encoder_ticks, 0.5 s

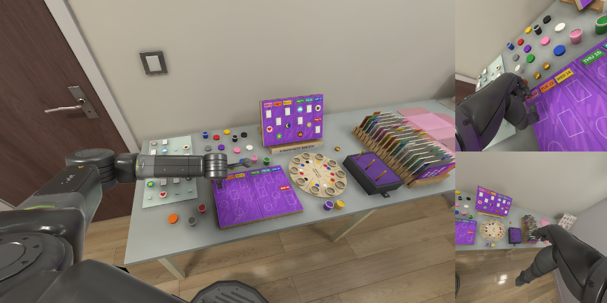R joints 6 132 31 99 123 -78 28, 365 -319 583, 0 0 -100, 100 0 0, 96, tips 15 -12 123, 21 106 124, 4 106 125, -13 107 122, -28 104 102. L joints 55 44 -81 107 29 -86 99, 452 211 30, -7 -4 -100, -84 -54 9, 10, tips 18 -29 107, 17 -65 108, 7 -43 74, -10 -41 66, -21 -39 59. Torso joints 331. Base. Head 20 46. Camera 75 28 643, 64 24 -73, 35 -94 -1
2117,3549,2405,3177,3453,1165,2367,96,15,-12,123,21,106,124,4,106,125,-13,107,122,-28,104,102,2673,2544,1127,3260,2374,1066,3174,10,18,-29,107,17,-65,108,7,-43,74,-10,-41,66,-21,-39,59,331,0,0,2048,2279,2566

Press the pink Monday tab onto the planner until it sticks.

2116,3549,2405,3177,3453,1166,2367,96,15,-12,123,21,106,124,4,106,125,-13,107,122,-28,104,102,2660,2537,1121,3248,2359,1078,3180,10,17,-29,107,17,-64,108,7,-43,74,-10,-40,66,-22,-39,59,331,0,0,2048,2279,2566
